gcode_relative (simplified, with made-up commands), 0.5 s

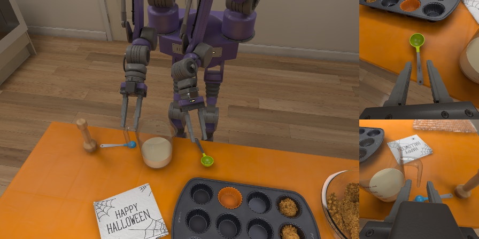R 610 -157 104, 82 4 -58, 2 -100 -5, 32. L 577 71 42, 65 32 -70, 44 -90 0, 32. Camera 1175 108 756, -68 -12 -72, -17 99 0

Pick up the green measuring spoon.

T2 G91 G1 X-0.3 Y-0.1 Z-23.5
